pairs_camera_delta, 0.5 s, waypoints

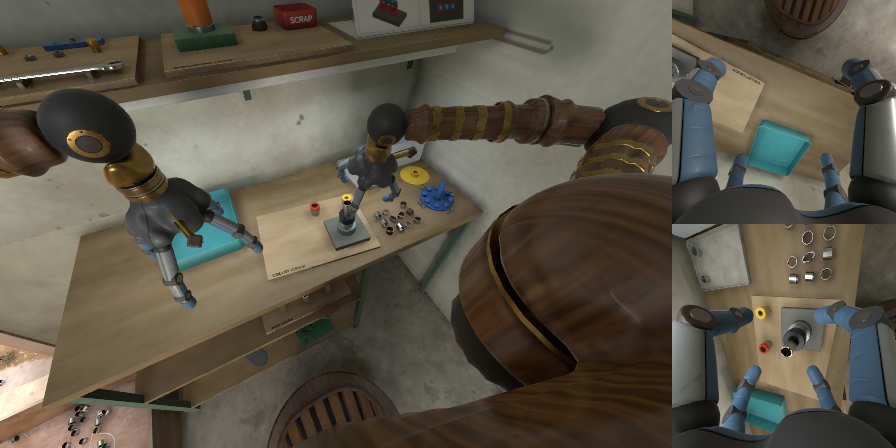R 92 -113 759, -4 31 95, -45 84 -30, 119, tips 0 -70 179, 69 0 179, 0 69 179, -69 0 179. L -278 55 512, 4 60 80, 4 80 -60, 195, tips 0 110 179, 110 0 179, 0 -110 179, -110 0 179. Camera 757, 0 -63 -77

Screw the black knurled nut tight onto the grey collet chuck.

R: position x=+47 y=-1 z=-7 rotation rx=+8.4 ry=-1.5 rz=-3.4 grip=+1 thumb thumb_x=+0 thumb_y=+0 thumb_z=+0 index index_x=+0 index_y=+0 index_z=+0 middle middle_x=+0 middle_y=+0 middle_z=+0 ring ring_x=+0 ring_y=+0 ring_z=+0 | L: position x=+0 y=+0 z=+0 rotation rx=+0.1 ry=-0.1 rz=+0.0
